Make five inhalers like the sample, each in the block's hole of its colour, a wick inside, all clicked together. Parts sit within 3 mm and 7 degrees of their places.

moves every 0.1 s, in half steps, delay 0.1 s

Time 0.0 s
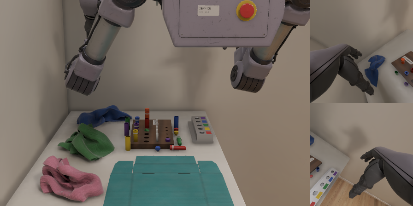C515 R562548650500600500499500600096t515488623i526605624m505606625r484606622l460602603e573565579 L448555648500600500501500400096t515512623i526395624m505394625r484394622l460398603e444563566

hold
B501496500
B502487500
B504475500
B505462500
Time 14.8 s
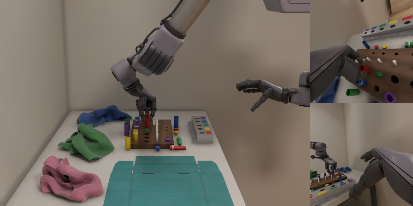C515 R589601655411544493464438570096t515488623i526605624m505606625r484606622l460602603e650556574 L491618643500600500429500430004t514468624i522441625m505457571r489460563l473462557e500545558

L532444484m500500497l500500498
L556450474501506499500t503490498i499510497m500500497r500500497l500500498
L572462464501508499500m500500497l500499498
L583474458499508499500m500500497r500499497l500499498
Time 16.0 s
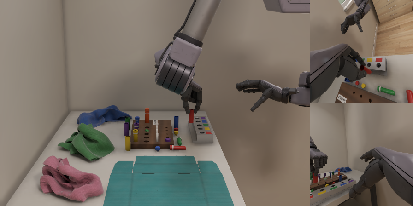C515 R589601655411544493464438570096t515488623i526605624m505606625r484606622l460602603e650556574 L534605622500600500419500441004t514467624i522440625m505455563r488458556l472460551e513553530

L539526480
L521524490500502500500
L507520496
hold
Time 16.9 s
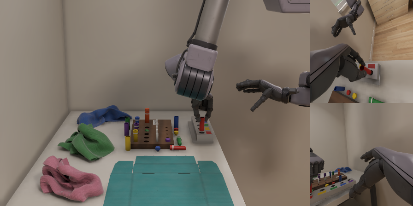C515 R589601655411544493464438570096t515488623i526605624m505606625r484606622l460602603e650556574 L542611618500600500418500443004t514467624i522440625m505455563r488458556l472460551e526557527

L500506497
L500510497
L501510499
L500512500
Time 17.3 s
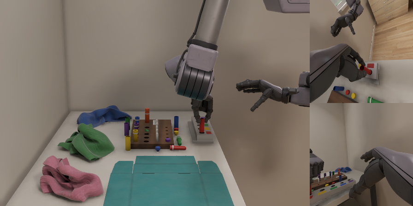C515 R589601655411544493464438570096t515488623i526605624m505606625r484606622l460602603e650556574 L542612618500600500418500443004t514467624i522440625m505455563r488458556l472460551e526557527

L500512500
L500512500
L500512500
L500512500
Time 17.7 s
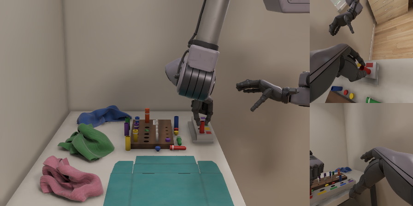C515 R589601655411544493464438570096t515488623i526605624m505606625r484606622l460602603e650556574 L542615617500600500418500443004t514467624i522440625m505455563r488458556l472460551e527558527

L500512500t502493498i499508497r500499500
L500510500t501498499i500502499r500499500
L500508500t500501500i500499500r500501500
L500506500r500501500
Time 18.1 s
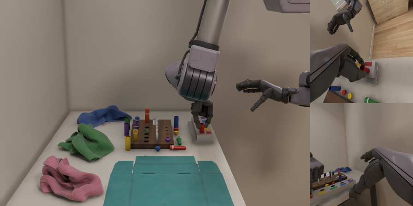C515 R589601655411544493464438570096t515488623i526605624m505606625r484606622l460602603e650556574 L542617618500600500418500443005t514468624i522440625m505455563r488457556l472460551e528558527

L500506500t500501500i500499500
hold
Lt500503500i500497500
Lt500506500i500494500m500501504r500501503l500501503
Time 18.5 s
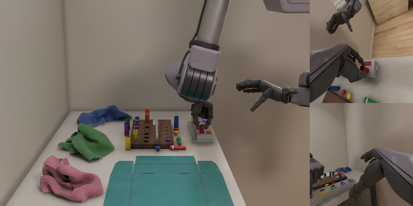C515 R589601655411544493464438570096t515488623i526605624m505606625r484606622l460602603e650556574 L542618617500600500418500443007t514469624i522438626m505455563r488458556l472460551e528558527

Lt501505500m500500506r500501505l500501504
Lm500500506r500502506l500502505
L500496500m500500506r500501506l500501504
L500480500m500501505r500500505l500501503
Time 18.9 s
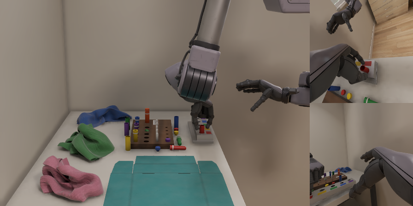C515 R589601655411544493464438570096t515488623i526605624m505606625r484606622l460602603e650556574 L542618618500600500418500443015t515474624i522432626m505456569r489460561l473462556e528558527

L491464497l500500502
L464464488500506500500m500500502r500500502
L433474477500510500500l500500501
L409484473500514500500
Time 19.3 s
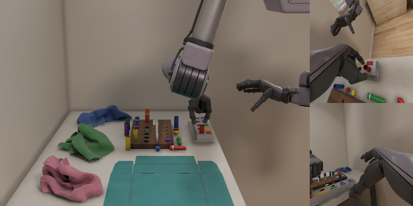C515 R589601655411544493464438570096t515488623i526605624m505606625r484606622l460602603e650556574 L537612616500600500416500445015t515474624i522432626m505457574r489460566l473462559e522556526

L399492469500514500500
L395496467501516499500
L392498465499516499500
L393498466499516499500
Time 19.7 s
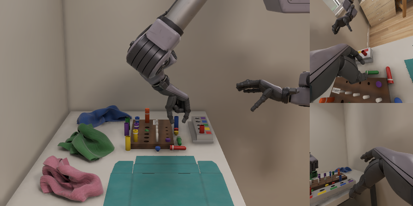C515 R589601655411544493464438570096t515488623i526605624m505606625r484606622l460602603e650556574 L517610609500600500411500455015t515475624i522432626m505456574r489460566l473463559e495541524

L393498466500516500500
L395500467500514500500
L398502467500514500500
L401502467500516500500
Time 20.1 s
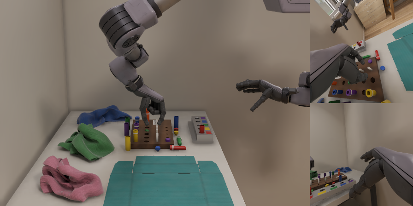C515 R588601655411544493464438570096t515488623i526605624m505606625r484606622l460602603e650556574 L495610603500600500407500464015t515475624i522432626m505456574r489460566l473463559e478522527

L408504469499514499500
L423504476499512499500
L447506482500508500500
L473510490
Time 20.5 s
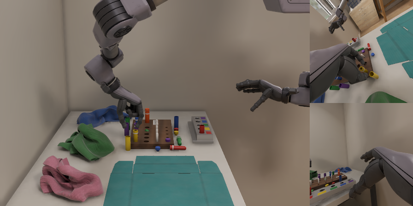C515 R589601655411544493464438570096t515488623i526605624m505606625r484606622l460602603e650556574 L477611597501600500404501473015t515475624i522432626m505456574r489460566l473463559e473516531

L491514497
hold
hold
hold
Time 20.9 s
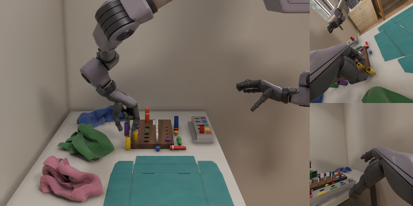C515 R589601655411544493464438570096t515488623i526605624m505606625r484606622l460602603e650556574 L475613596500600500403500474015t515475624i522432626m505456574r489460566l473463559e475518532

hold
L501504499
L504516496500502500500
L507530493
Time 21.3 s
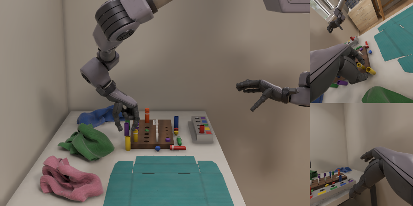C515 R588601655411544493464438570096t515488623i526605624m505606625r484606622l460602603e650556574 L475613596500600500403500474015t515475624i522432626m505456574r489460566l473463559e475518532

L506536494
L503532497t500499500i500502500
L500524500t500496500i499505500
L500518500
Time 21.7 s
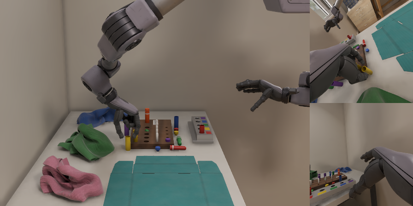C515 R589601655411544493464438570096t515488623i526605624m505606625r484606622l460602603e650556574 L476620595500600500403500475014t515474624i522433626m505456574r489460566l473463559e479525533

L500510500t500496500i499505500
L500504500t500496500i499505500
Li499505500
Lt500496500i499506500
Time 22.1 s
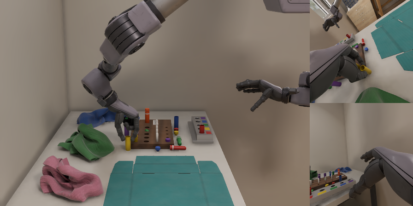C515 R589601655411544493464438570096t515488623i526605624m505606625r484606622l460602603e650556574 L476622595500600500403500475006t515469624i522439626m505456574r489460566l473463559e481528533

Lt501497499i500504498
Lt501493498i499508497m500500498r500499498l500500498
Lt502489496i499511495m500500497r500500497
L500492500i499510496m500500497r500500497l500500497
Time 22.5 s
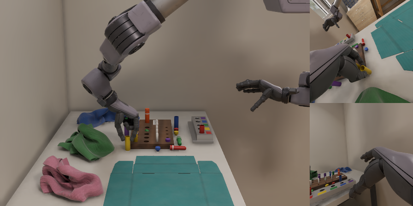C515 R589601655411544493464438570096t515488623i526605624m505606625r484606622l460602603e650556574 L476622595500600500403500475005t515469624i521441626m505456573r489460565l473463558e481527533

L500480500t502488497i499511496m500500497r500500497
L501454501m500500497r500500497l500500498
L506432506t502489497m500500497r500500497l500500498
L523418514500502500500
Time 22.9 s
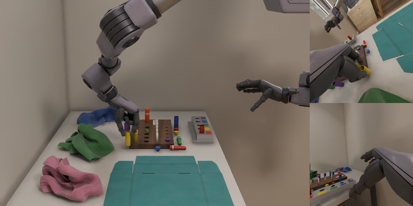C515 R589601655411544493464438570096t515488623i526605624m505606625r484606622l460602603e650556574 L476615595500600500403500475004t514468624i521441625m505456569r489460561l473463556e478523532

L547422523500504500500m500500497r500499497l500499498
L573436534499506499500
L583456541500506497500m500500497r500499498l500499498
L591476547500506497500
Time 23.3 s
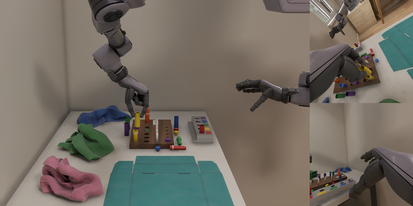C515 R588601655411544493464438569096t515488623i526605624m505606625r484606622l460602603e650556574 L487601601500600499402499478004t514468624i521441625m505456566r488459558l473462553e469506533

L593492548501506499500t503489497m500499498r500499499l500499498
L594502550500506500500
L593508548500508500500
L593514548500508500500
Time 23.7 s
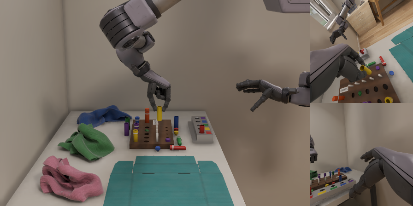C515 R588601655411544493464438570096t515488623i526605624m505606625r484606622l460602603e650556574 L506599610500600499402500482004t514468624i521441625m505455563r488458557l472461551e478523533

L593518548500506500500
L593522548500506500500
L590524548501506501500
L585528544501506501500
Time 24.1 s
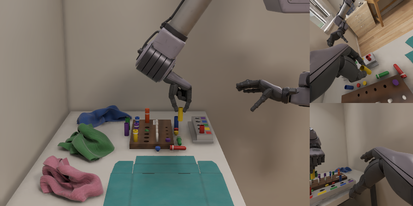C515 R589601655411544493464438570096t515488623i526605624m505606625r484606622l460602603e650556574 L525603620501600500401501487004t514468624i521441625m505455563r488458556l472461551e500547540

L578528540500506500500
L566526533500506500500
L550522526
L524518512
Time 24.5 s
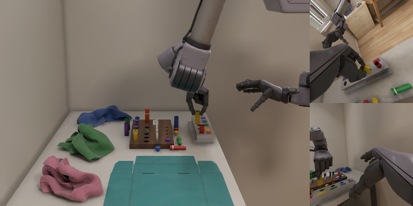C515 R589601655411544493464438570096t515488623i526605624m505606625r484606622l460602603e650556574 L540609628500600500400500492004t514468624i521441625m505455563r488458556l472461551e523558550

L507516504
L500510500
L500504500
hold
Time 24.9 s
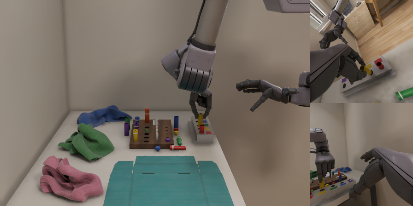C515 R588601655411544493464438570096t515488623i526605624m505606625r484606622l460602603e650556574 L542611629500600500400500492004t514468624i521441625m505455563r488458556l472461551e528559552

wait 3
L500502500
L500504500
L501506499
L501508499
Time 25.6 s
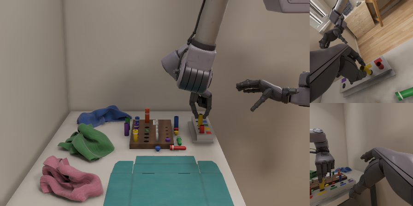C515 R589601655411544493464438570096t515488623i526605624m505606625r484606622l460602603e650556574 L542612629500600500400500492004t514468624i521441625m505455563r488458556l472461551e528559552

L500512500
L500512500
L500512500500502500500
L500512500
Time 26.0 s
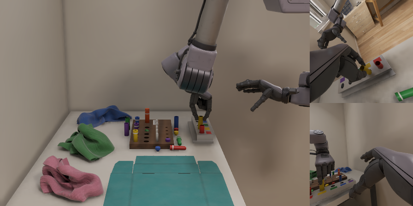C515 R589601655411544493464438570096t515488623i526605624m505606625r484606622l460602603e650556574 L542614629500600500400500491004t514468624i521441625m505455563r488458556l472461551e529559552

L499512501
L500512500t504490497r500499499l500499500
L499510499t502495499i500505498
L500508500t499500500i500499500r500501500l500501500
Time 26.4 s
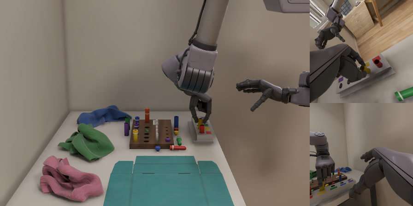C515 R589601655411544493464438570096t515488623i526605624m505606625r484606622l460602603e650556574 L542616629500600500400500492004t514468624i521441625m505455563r488458556l472461551e529559553

L500508500t499500500r500501501l500501500
L500508500t500501500
Lt500501500i500499500
Lt500502500
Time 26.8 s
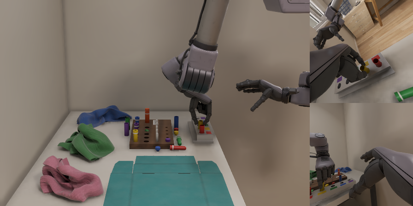C515 R589601655411544493464438570096t515488623i526605624m505606625r484606622l460602603e650556574 L542618629500600500400500492007t514469624i522439626m505455563r488458557l472461551e530559553

Lt500505500i500494500m500500501r500500501l500500501
Lt501505500i501494500m500501505r500501505l500501504
Lm500500506r500502506l500502505
Lm500500506r500501506l500501505
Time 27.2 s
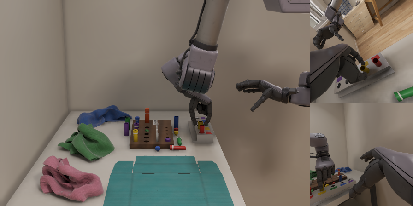C515 R589601655411544493464438570096t515488623i526605624m505606625r484606622l460602603e650556574 L542618629500600500400500492012t514473624i522436626m505455564r488458557l473461552e530559553

L500488500m500500506r500501504l500500504
L500468500r500500503l500500503
L480464506500490500500
L451474513500476500500m500500501r500500501l500500501
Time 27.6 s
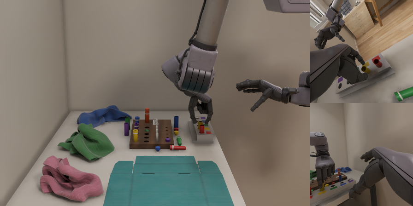C515 R589601655411544493464438570096t515488623i526605624m505606625r484606622l460602603e650556574 L542617629500600500400500492015t515475624i522433626m505456572r489460565l473462558e529559552

L423488522500464500500
L407494527500456500500
L403496528500452500500
L403496525500452500500
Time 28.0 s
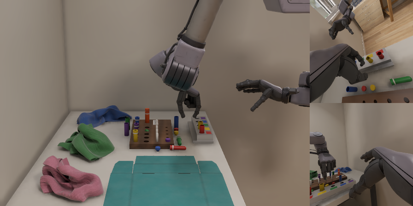C515 R589601655411544493464438570096t515488623i526605624m505606625r484606622l460602603e650556574 L528612633500600500405500470015t515475624i522433626m505456574r489460566l473462559e516555550

L404498527501454499500
L403498528503454500500
L401496530501452501500
L401498527501452501500
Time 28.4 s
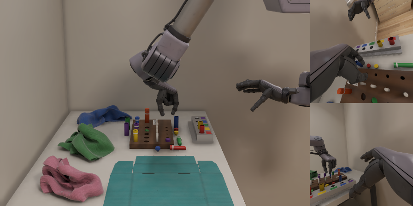C515 R589601655411544493464438570096t515488623i526605624m505606625r484606622l460602603e650556574 L508611639501600500420501440015t515475624i522433626m505456574r489460566l473462559e503548549

L403498528500452500500
L403500528500452500500
L403500528500454503500
L408500525500456503500
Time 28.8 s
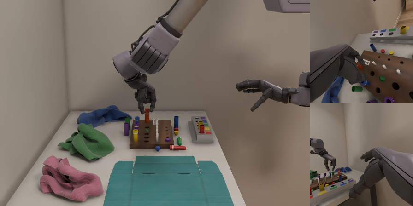C515 R589601655411544493464438570096t515488623i526605624m505606625r484606622l460602603e650556574 L488611645501600500445500416015t515475624i522433626m505456574r489460566l473462559e496543551

L421502521501462501500
L438504518501470501500
L462508510500480503500
L486512506
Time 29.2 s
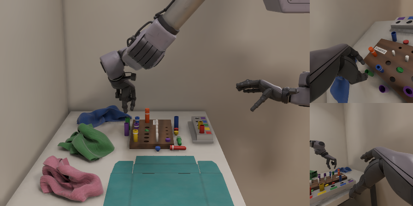C515 R588601655411544493464438570096t515488623i526605624m505606625r484606622l460602603e650556574 L471611649501600500470501405015t515475624i522433626m505456574r489460566l473462559e494540556

L499512501
L501506501500500500500
hold
hold
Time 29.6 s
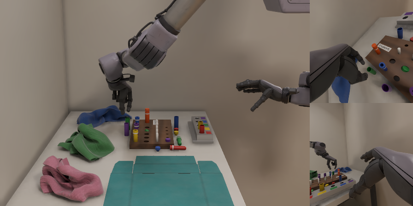C515 R589601655411544493464438570096t515488623i526605624m505606625r484606622l460602603e650556574 L469612650500600500473500404015t515475624i522433626m505456574r489460566l473462559e495541558

L503502500
L508516500
L514530500
L511536500
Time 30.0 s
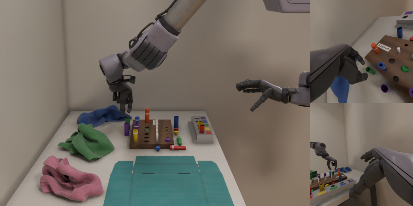C515 R588601655411544493464438570096t515488623i526605624m505606625r484606622l460602603e650556574 L470615650500600500474500404015t515475624i522433626m505456574r489460566l473462559e495541558

L506532500t500499500i500502500
L499522501t500496500i499505500
L500514500i499506500
L500508500t500496500i499506500
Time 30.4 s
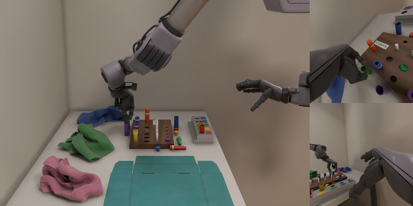C515 R589601655411544493464438570096t515488623i526605624m505606625r484606622l460602603e650556574 L471621650500600500474500404012t515473624i522436626m505456574r489460566l473462559e499543561

L500504500t500496500i499506500
Li499506500
Lt501500500i500503499
Lt501495499i500506498m500500499r500500499l500500499
